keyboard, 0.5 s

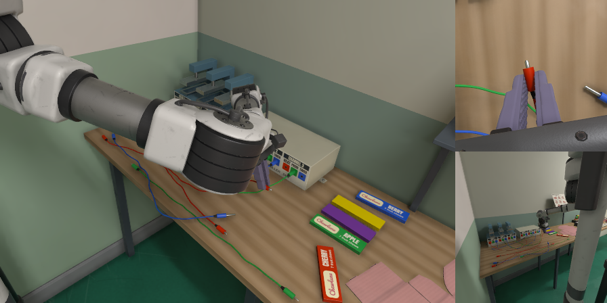R 127 544 636, 28 94 -21, -60 0 -80, 10. Base. Camera 631, 4 58 82, 100 -6 0

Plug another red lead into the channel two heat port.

> a3 w41 q21 x10
